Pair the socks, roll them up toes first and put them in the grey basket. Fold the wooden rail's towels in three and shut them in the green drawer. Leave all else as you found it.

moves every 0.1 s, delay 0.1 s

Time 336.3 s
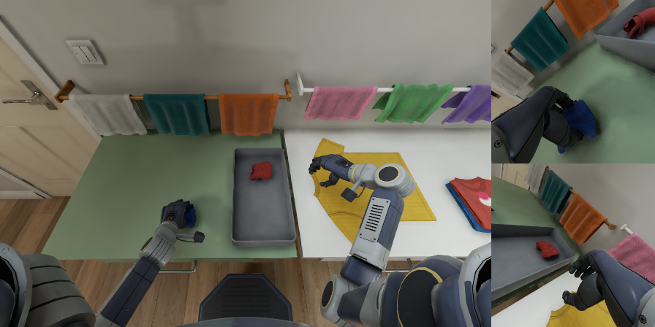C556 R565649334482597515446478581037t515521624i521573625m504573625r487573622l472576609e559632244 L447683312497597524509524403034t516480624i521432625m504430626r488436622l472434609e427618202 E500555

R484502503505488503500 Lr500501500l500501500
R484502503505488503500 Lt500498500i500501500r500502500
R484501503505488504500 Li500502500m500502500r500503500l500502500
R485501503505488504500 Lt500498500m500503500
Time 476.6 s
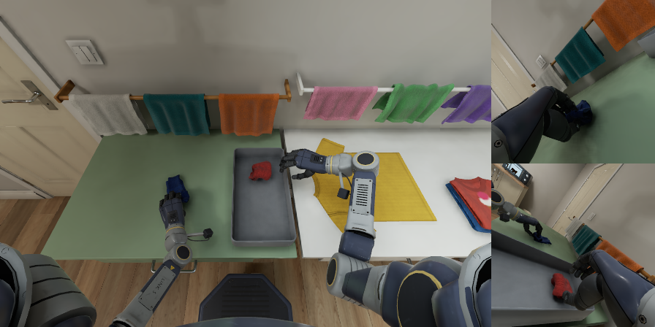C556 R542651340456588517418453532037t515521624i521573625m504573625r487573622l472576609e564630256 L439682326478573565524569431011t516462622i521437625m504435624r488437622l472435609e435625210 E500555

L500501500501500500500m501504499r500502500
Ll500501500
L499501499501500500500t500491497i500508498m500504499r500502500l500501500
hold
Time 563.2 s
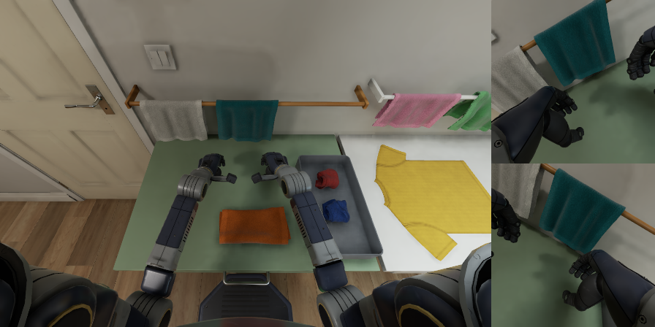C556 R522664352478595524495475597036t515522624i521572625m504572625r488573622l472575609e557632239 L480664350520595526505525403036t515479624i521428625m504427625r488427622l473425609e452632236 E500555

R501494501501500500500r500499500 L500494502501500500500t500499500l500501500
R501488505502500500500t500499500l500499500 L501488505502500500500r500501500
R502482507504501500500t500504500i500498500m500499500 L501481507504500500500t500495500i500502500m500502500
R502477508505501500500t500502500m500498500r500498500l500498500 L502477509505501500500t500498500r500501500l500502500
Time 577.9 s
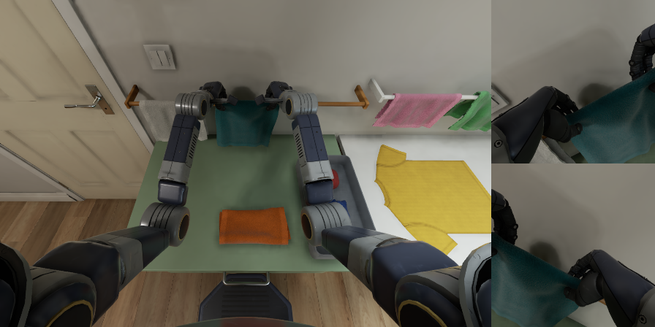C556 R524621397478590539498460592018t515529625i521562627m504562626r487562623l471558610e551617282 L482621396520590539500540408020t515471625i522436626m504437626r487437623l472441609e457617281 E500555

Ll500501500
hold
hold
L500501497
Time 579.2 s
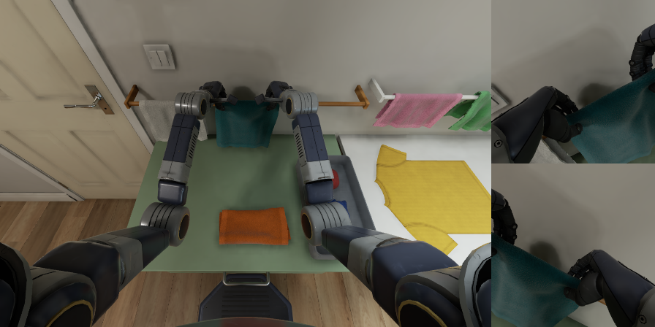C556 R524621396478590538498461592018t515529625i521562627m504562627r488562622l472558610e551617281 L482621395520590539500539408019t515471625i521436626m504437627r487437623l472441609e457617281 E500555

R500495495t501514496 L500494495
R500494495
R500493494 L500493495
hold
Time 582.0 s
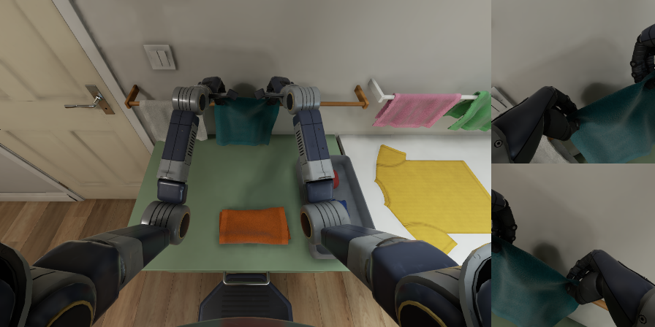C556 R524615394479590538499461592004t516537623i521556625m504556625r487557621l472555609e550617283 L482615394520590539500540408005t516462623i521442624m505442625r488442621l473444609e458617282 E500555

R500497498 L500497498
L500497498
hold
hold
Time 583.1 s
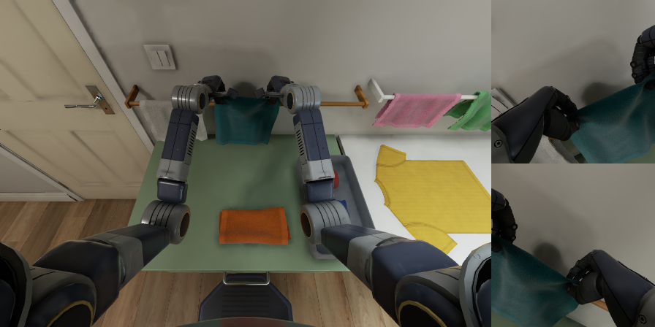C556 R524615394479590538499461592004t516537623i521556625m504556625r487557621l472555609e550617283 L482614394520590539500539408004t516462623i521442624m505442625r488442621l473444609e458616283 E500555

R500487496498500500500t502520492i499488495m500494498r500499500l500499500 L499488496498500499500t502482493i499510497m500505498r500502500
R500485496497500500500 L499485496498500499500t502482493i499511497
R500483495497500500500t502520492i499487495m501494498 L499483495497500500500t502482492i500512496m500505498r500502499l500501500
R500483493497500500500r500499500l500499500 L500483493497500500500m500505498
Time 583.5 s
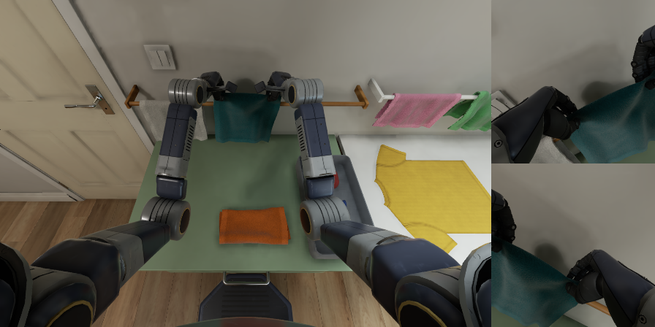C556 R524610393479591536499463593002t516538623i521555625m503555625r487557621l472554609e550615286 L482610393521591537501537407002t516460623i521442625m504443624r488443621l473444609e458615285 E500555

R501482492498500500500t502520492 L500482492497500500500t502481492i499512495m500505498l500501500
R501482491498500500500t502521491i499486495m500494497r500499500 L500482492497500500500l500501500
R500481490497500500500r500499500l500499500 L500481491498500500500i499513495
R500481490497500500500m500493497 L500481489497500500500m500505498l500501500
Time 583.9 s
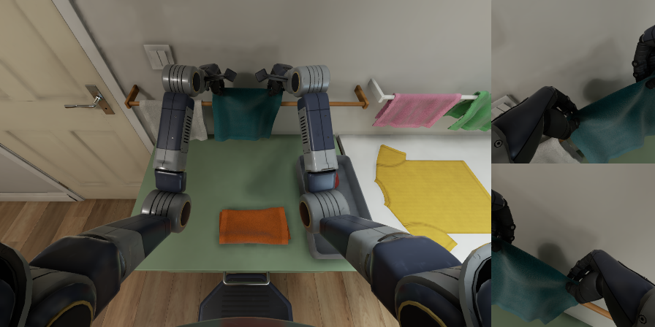C556 R524602390478592532499467594002t516538623i521555625m504555625r487556621l472553609e549612288 L482603390521592532501533406001t515459623i521442625m504444624r488445620l473445609e458612288 E500555

R500483489497500500500r500499500 L500483488497500500500
R500486487497500500500t502522491i500486494r500499500l500499500 L500485487497500500500
R500490486497500500500 L500490486497500500500
R500494485497500500500r500498500 L500494485497500500500
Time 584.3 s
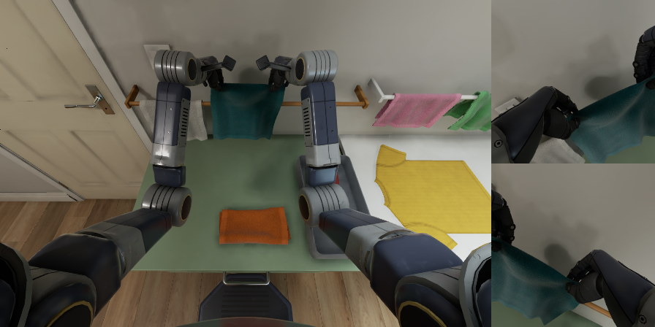C556 R525595385478594528499471596002t516538623i521555626m504554625r487555621l472552609e548609291 L482595384521594528501528404001t516459623i522442625m504444624r488445620l473446609e459609291 E500555

R499500483496500500500l500499500 L500501483496500500500t502481492
R499505481496500499500 L500505482496500500500m500506498
R500507484496499499500r501498499 L500507484496500500500l500501500
R500509488496499500500l500499500 L501509488496500500500
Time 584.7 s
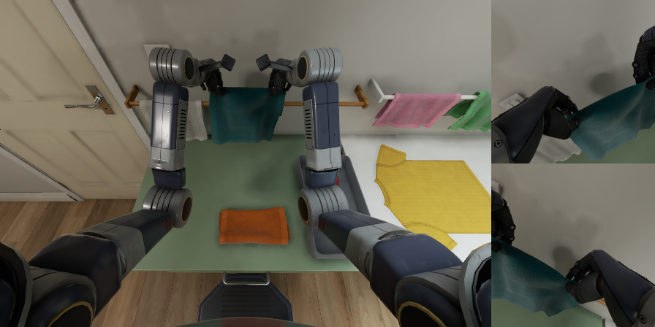C556 R524595378479595523499476597001t516538623i522554625m504554625r487553621l472551609e548611290 L482596378521595523501524403001t516459623i522442625m504444625r488445620l473446609e459611289 E500555

R501512493497500500500 L501512492497500500500
R500514496498500500500 L500514495498500500500
R500515497498500500500l500499500 L500515497498500500500
R500515497 L500515498
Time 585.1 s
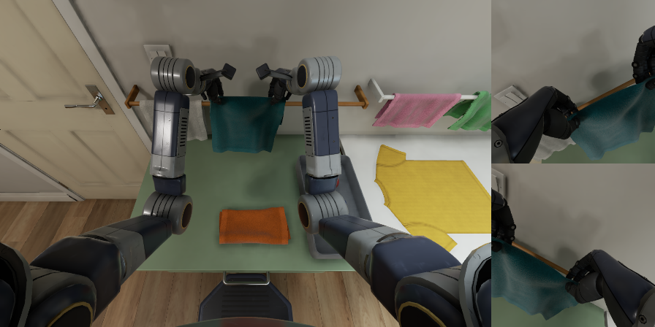C556 R524602375479596518499481598001t516538624i522554625m504554625r488552620l472550609e549614287 L482602374521596519502519402001t515460623i522442625m503445625r488445620l473447609e459614286 E500555

R500513498499500500500 L500513498499500500500
R500510498 L500510498
hold
R500501499 L500501499
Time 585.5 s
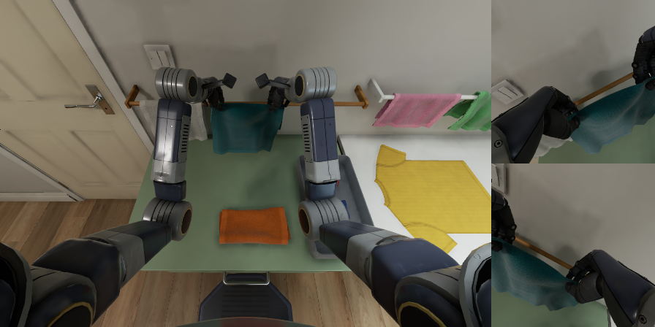C556 R525607374479596517499482598001t516538624i522554625m504554625r488552620l472550609e549616285 L482607374521596517502517402001t515460623i522442625m503445625r488445620l473447609e459616284 E500555

hold
hold
hold
hold
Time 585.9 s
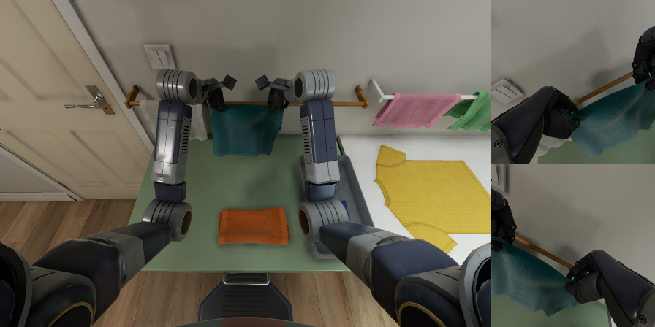C556 R525607374479596517499482598001t516538624i522554625m504554625r488552620l472550609e549616284 L482607374521596517502517402001t515460623i522442625m503445625r488445620l473447609e459616284 E500555

hold
hold
hold
hold
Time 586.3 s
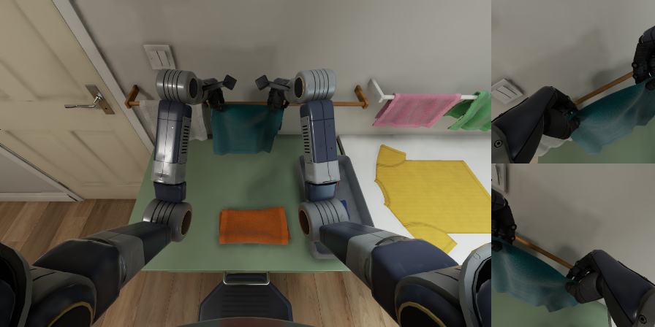C556 R525607374479596517499482598001t516538624i522554625m504554625r488552620l472550609e549616284 L482607374521596517502517402001t515460623i522442625m503445625r488445620l473447609e459616284 E500555

hold
hold
hold
hold
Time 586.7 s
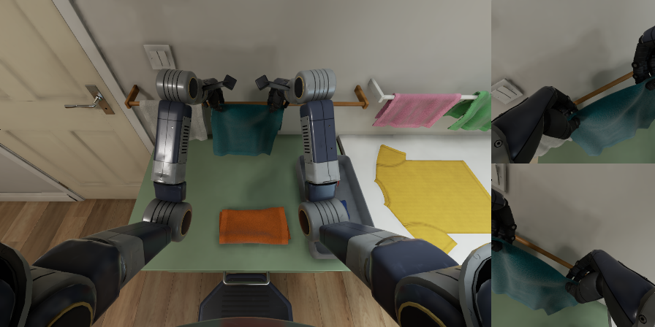C556 R525607374479596517499482598001t516538624i522554625m504554625r488552620l472550609e549616284 L482607374521596517502517402001t515460623i522442625m503445625r488445620l473447609e459616284 E500555

hold
hold
hold
hold
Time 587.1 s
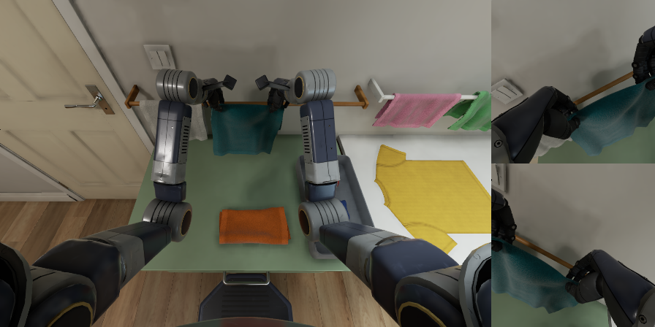C556 R525607374479596517499482598001t516538624i522554625m504554625r488552620l472550609e549616284 L482607374521596517502517402001t515460623i522442625m503445625r488445620l473447609e459616284 E500555

hold
hold
hold
hold
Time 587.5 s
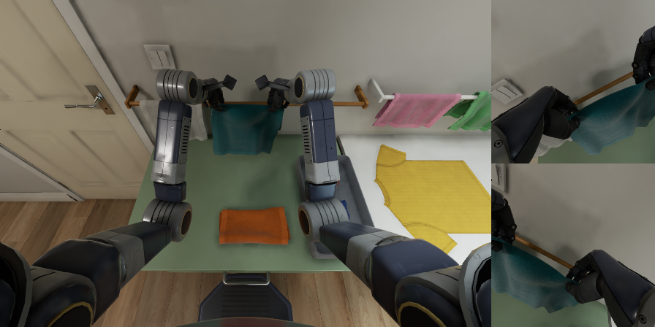C556 R525607374479596517499482598001t516538624i522554625m504554625r488552620l472550609e549616284 L482607374521596517502517402001t515460623i522442625m503445625r488445620l473447609e459616284 E500555

hold
hold
hold
hold
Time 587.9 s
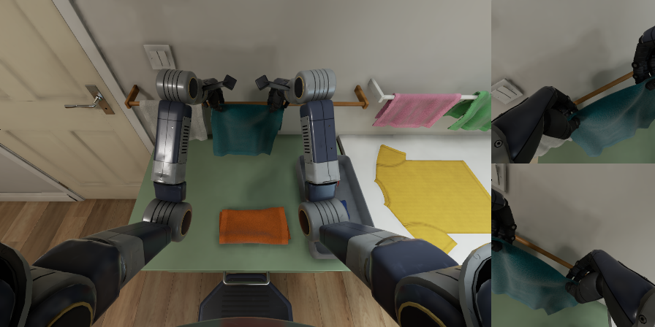C556 R525607374479596517499482598001t516538624i522554625m504554625r488552620l472550609e549616284 L482607374521596517502517402001t515460623i522442625m503445625r488445620l473447609e459616284 E500555

hold
hold
hold
hold
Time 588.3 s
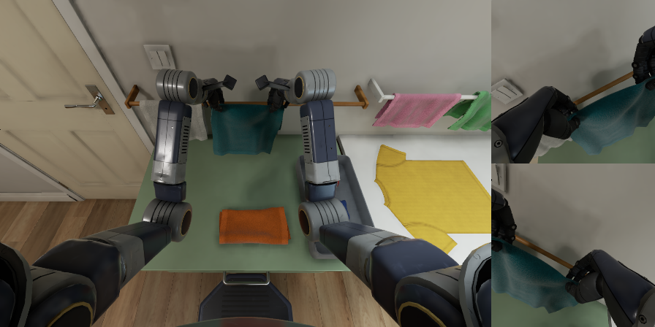C556 R525607374479596517499482598001t516538624i522554625m504554625r488552620l472550609e549616284 L482607374521596517502517402001t515460623i522442625m503445625r488445620l473447609e459616284 E500555

R500502501 L500502501
R500505503 L500505503
R500509504 L499509505
R500511505 L499510505500501500500
R500512503 L500512503
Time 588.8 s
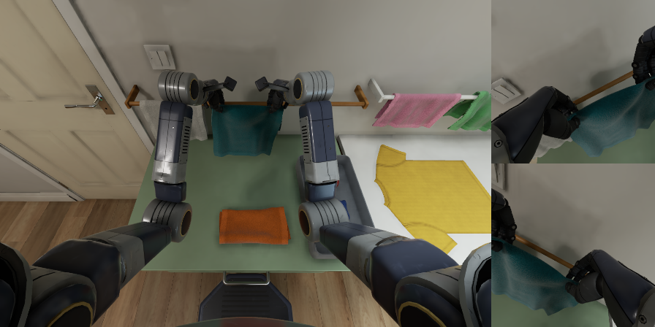C556 R524610376479596517499483598001t516538624i522554625m504554625r488552620l472550609e549616284 L482610376521596517501517402001t515460623i522442625m503445625r488445620l473447609e458616283 E500555

R500513501500501501500 L500513501500500500500
R500513497499501501500 L500513497499500500500
R500513493498500500500 L500513493498500500500
R500511491 L500511491
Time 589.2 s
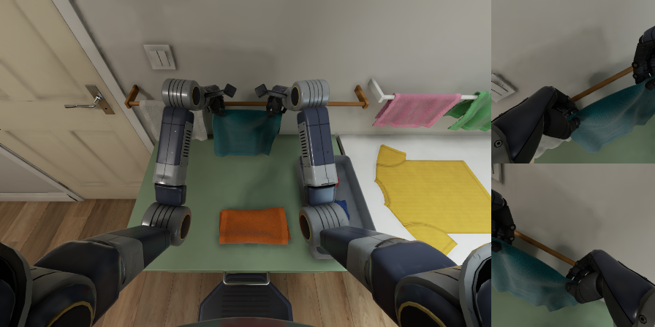C556 R524616377478596516500484599001t516538624i522554625m504554625r488552620l472550609e550618281 L482616376521597516501516401001t515460623i522442625m503445625r488445620l473447609e458618280 E500555

R500508490499500500500 L500509489499500500500
R500506488498500500500 L500506488498500500500
R500506486 L500506486
R500505485498500500500 L501505485498500500500
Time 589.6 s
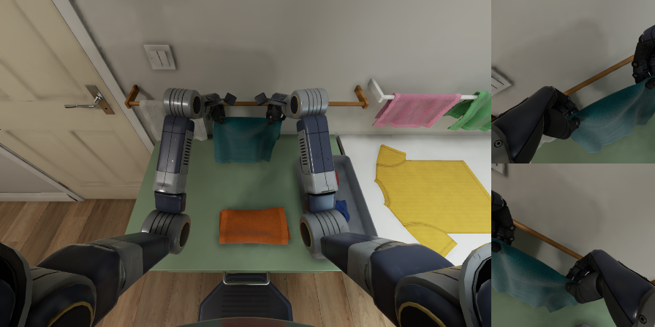C556 R525621372479597513499486599001t516538624i522554625m504554625r488552620l472550609e550621277 L482620372521597513501513401001t515460623i522442625m503445625r488445620l473447609e458621277 E500555

R500505484 L501504484
R500504484498500500500 L500503484498500500500
R500504483 L499505483
R500504483498500500500 L500504483498500500500
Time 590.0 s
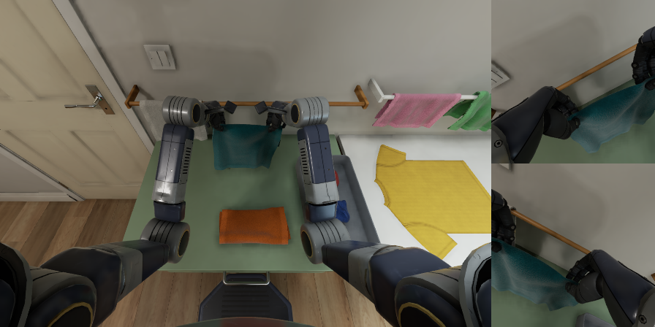C556 R525623366479597511500489599001t516538624i522554625m504554625r488552620l472550609e551623274 L482622366521597511501511401001t515460623i522442625m503445625r488445620l473447609e457623273 E500555

R500505483 L500505483
R499505484498500500500 L500505484498500500500t502480492
R499505485 L500506485
R500506485498499500500 L500506486498500500500
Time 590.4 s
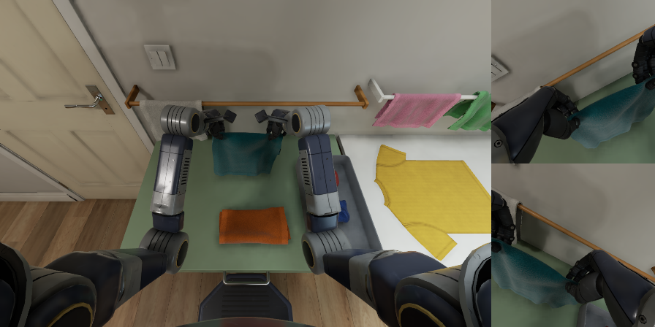C556 R524625359479597508500491600001t516538624i522554625m504554625r488552620l472550609e551626268 L482625358521597508501508400001t515460623i522442625m503445625r488445620l473447609e457626267 E500555

R500507485498499500500 L500506486i498514495
R500507486498500500500 L500507486498500501500m501506497l500501500
R500507486498500500500 L500507486
R500507486498500500500 L500508486498501500500
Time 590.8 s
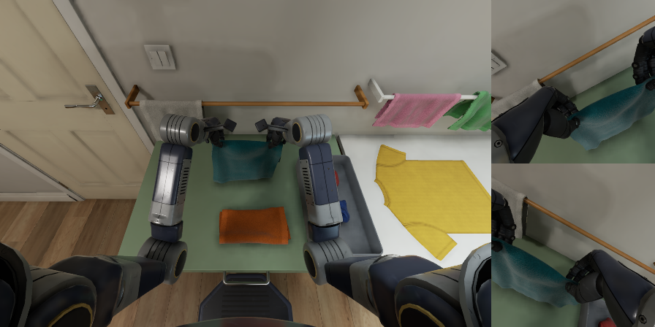C556 R524628353479598506499494600001t516538624i522554625m504554625r488552620l472550609e552627264 L482628353521598506501506400001t515460623i521442625m503445625r488445620l473448609e456627264 E500555

R500507486498500500500 L500507486
R500508487 L500508486498500500500
R500509487498500500500 L500509487498500500500
R500509488498500500500 L500509488498500500500
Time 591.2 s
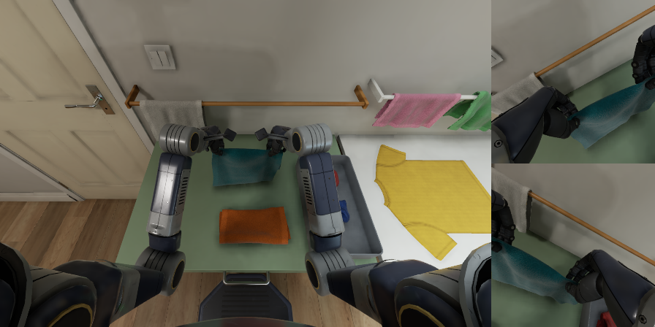C556 R525632348479598503499496600001t516538624i522554625m504554625r488552620l472550609e553629259 L482632347521598504501504400001t515460623i520442625m504445625r488445620l473448609e456629259 E500555

R500509488498500500500 L500509488498500500500
R500510488498500500500 L500509488498500500500
R500510488498500500500 L500510488498500500500
R500510488 L500510488498500500500
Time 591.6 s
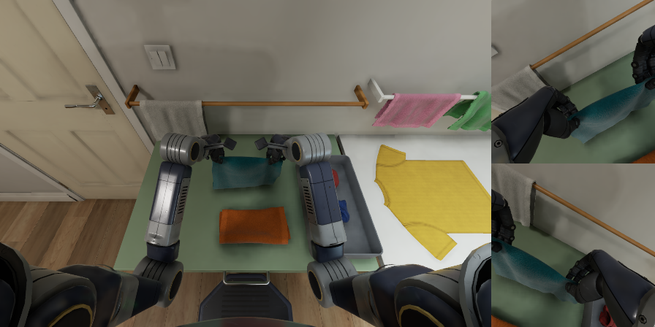C556 R525637342479598500499500600001t516538624i522554625m504554625r488552620l472550609e554631253 L482637342521598500501500400001t515460623i520442625m504445625r488445620l473448609e454631252 E500555

R500510489498500500500 L500510488498500500500
R500511488 L500510488498500500500
R500511488498500500500 L500510489
R500510488 L500511488498500500500
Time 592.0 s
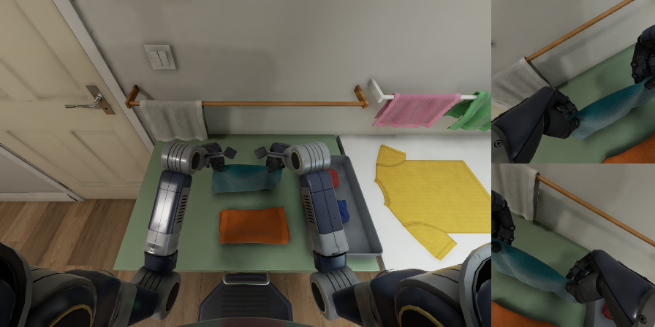C556 R525641338479598498499502600001t516538624i522554625m504554625r488552620l472550609e555632249 L482641337521598498500498400001t515460623i520442625m504445625r488445620l473448609e454632248 E500555

R500509488498500500500 L500510488
R500510488 L500510488499500500500
R500510488499500500500 L500510488498500500500
R500509488499500500500 L500509488
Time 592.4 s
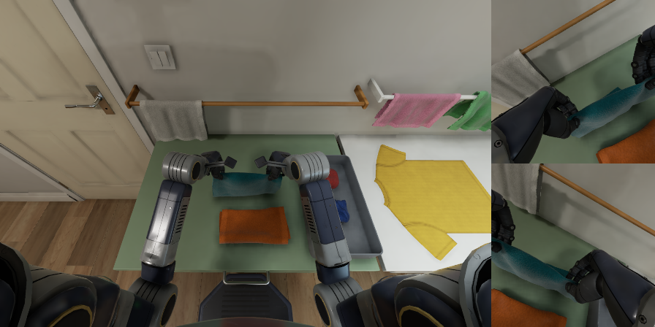C556 R525646332479598495499505600001t516538624i522554625m504554625r488552620l472550609e556632242 L483646332521598495501495400001t515460623i520443625m504445625r488445620l473448609e453632241 E500555

R499510488498500500500 L500509488499500500500
R499510488 L499510488499500500500
R500510488499500500500 L499510488498500500500
R500509488499500500500 L500509488
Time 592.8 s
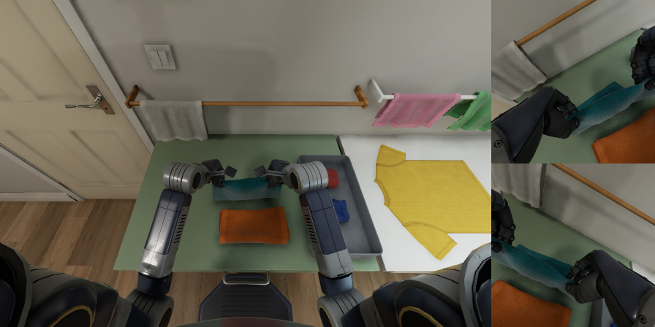C556 R525650328479597493499507600001t516538624i522554625m504554625r488552620l472550609e557632238 L482650327521598494500493400001t515460623i520443625m504445625r488445620l473448609e452632237 E500555

R500508489499500500500 L501508489499500500500t503479491
R500506492499500500500 L500506491
R500504494 L500504494499500500500
R500502496 L500502497
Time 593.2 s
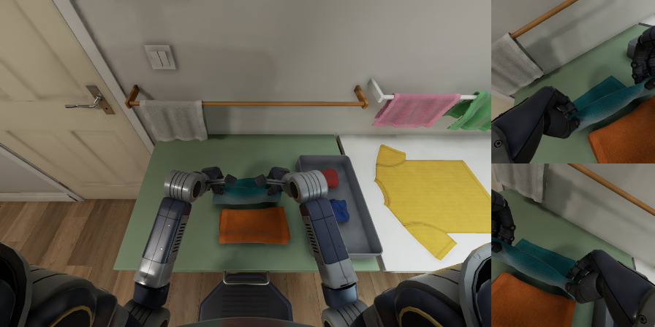C556 R525654323479597492499508600001t516538624i522554625m504554625r488552620l472550609e559632232 L482654323521597492501491400001t515460623i520443625m504445625r488445620l473448609e451632232 E500555

hold
L500500499
hold
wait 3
R500500502499499500500 L499500501
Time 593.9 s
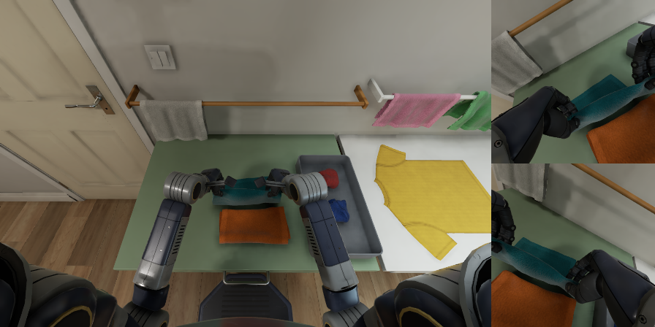C556 R525655323479597492499509600001t516538624i522554625m504554625r488552620l472550609e559632232 L483655322521597491501491400001t515460623i520443625m504445625r488445620l473448609e451632232 E500555

R500501504498499499500 L499500503499499500500
R499502507497499499500 L499501506497498500500
R498503509496499500500 L498503507496499500500
R498503510496499500500 L497503508496499500500
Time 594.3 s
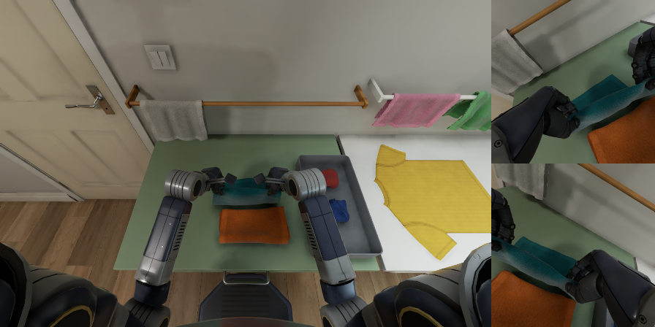C556 R524655325480597488498511599001t516538624i522554625m504554625r488552620l472550609e558632236 L482655324521597489502489401001t515460623i520443625m504445625r488445620l473448609e451632234 E500555

R498503511496498500500 L498503508497498500500
R498503511496498500500 L498503509497498500500
R498503510496499500500 L498504509496499500500
R499504510496499499500 L498505509495499500500
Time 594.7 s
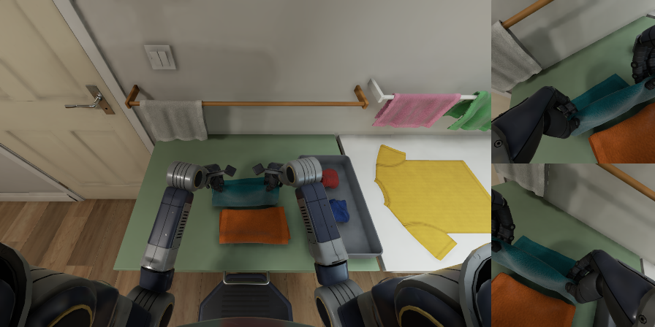C556 R523657330480596482496518598001t516538624i522554625m504554625r488552620l472550609e556632244 L481657328522596484504483402001t515460623i520443625m504445625r488445620l473448609e452632240 E500555

R499505511496499499500 L498505509495499500500
R498505511495499500500 L499504509496499500500
R499505510495500500500 L499505509496499500500
R499505510496500500500 L499505509496499500500
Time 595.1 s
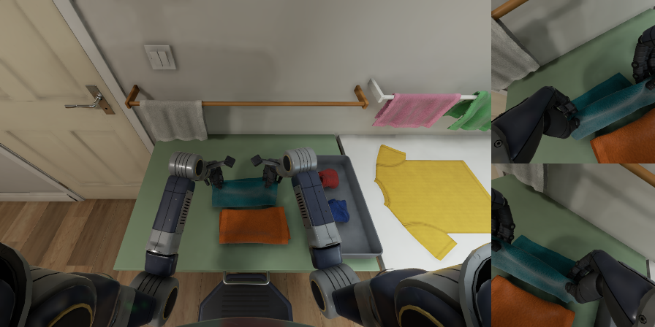C556 R523659334481595474494525597001t516538624i522554625m504554625r488552620l472550609e554631251 L480659332522595478505476403001t515460623i520443625m504445625r488445620l473448609e453632247 E500555

R499505510496499500500 L498505508496499500500
R499506509496499500500 L498505508496499500500
R499506509496499500500 L499506508496499500500
R499507509497499499500 L499507508496499500500
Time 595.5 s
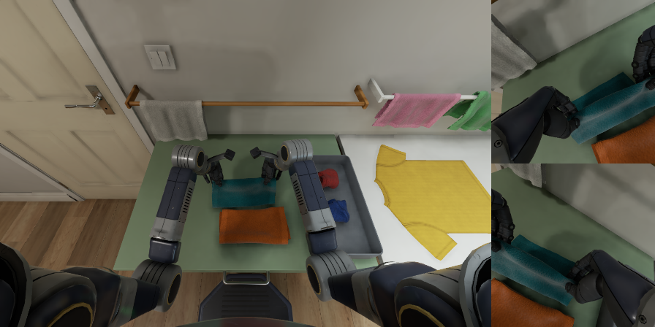C556 R522662339481593468494532595001t516538624i522554625m504554625r488552620l472550609e553630258 L480662336522593472507469405001t515460623i520443625m504445625r488445620l473448609e454631253 E500555

R499507509497500499500 L498507508497499499500
R498507508497500500500 L498507508497499499500i500514495
R498507508497499500500 L499507507496499500500
R499508508496499500500 L500508507496500500500
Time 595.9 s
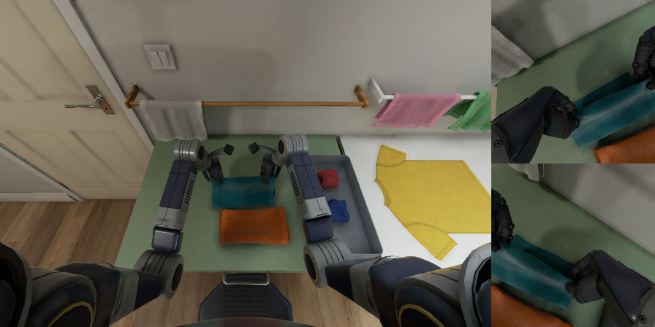C556 R522665343482591463493537593001t516538624i522554625m504554625r488552620l472550609e552628264 L479665340524591467508464407001t515460623i521443625m504445625r488445620l473448609e455629258 E500555

R499508508496499500500 L499508507497500500500m500506498
R499508508 L499508506498499500500
R499508507498500500500 L499508506498499500500
R499509506498500499500 L499509506498499500500l500501500
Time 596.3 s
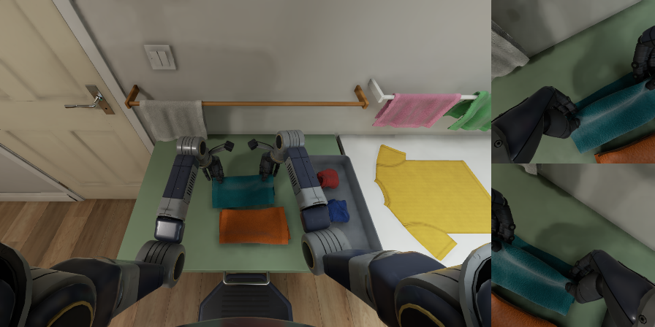C556 R521669347483589458492541591001t516538624i522554625m504554625r488552620l472550609e551625269 L479669343524589462508459409001t515460624i522444625m504445625r488445620l473448609e455628262 E500555

R499509506498500499500 L499509506498500500500
R499510506498499500500 L499509505498500500500m501506497
R500509507498499500500 L499509505498499500500
R500509506498500500500 L499510506498499500500
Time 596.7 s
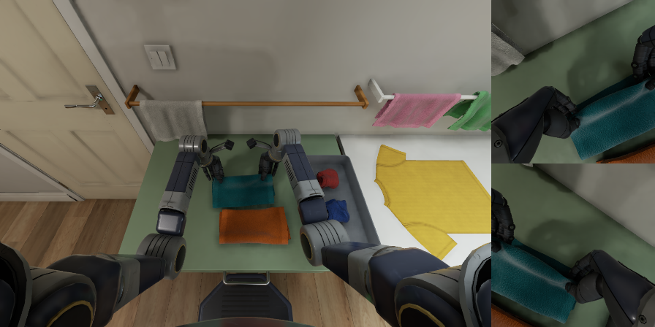C556 R521674350484587454491545589001t516538624i522554625m504554625r488552620l472550609e550623274 L478673346525588459509456411001t515461624i522444625m504445625r488445620l473449609e456626266 E500555

R499509505498500500500 L499510505498500500500
R499510505 L500509504
R500510504 L500510504499499500500
R500509503499500500500 L500509504
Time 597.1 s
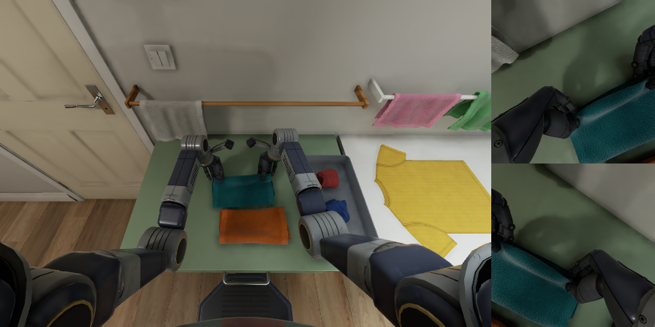C556 R520679353484586451491548587001t516538624i522554625m504554625r488552620l472550609e549620279 L478679348525586456509453412001t515461624i522444625m504445625r488445620l473449609e456624270 E500555

R500508503 L499508503
R500507503 L499507502
R500505502 L500505501500500499500
L500502500
